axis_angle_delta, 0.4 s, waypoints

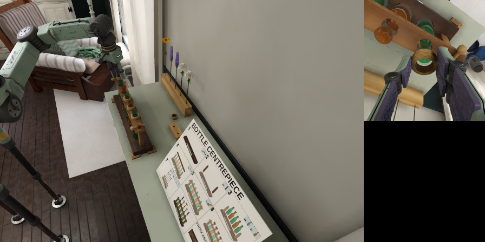R 691 132 217, 15 9 -98, -51 86 0, 34. Base. Camera 576 -786 781, 34 63 -70, 91 -41 6

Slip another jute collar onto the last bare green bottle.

position: -0.1 0.0 -0.8; rotation: -0.21 -0.20 -0.96 0.3; gripper: 2.5
base: 0.0 0.0 0.0
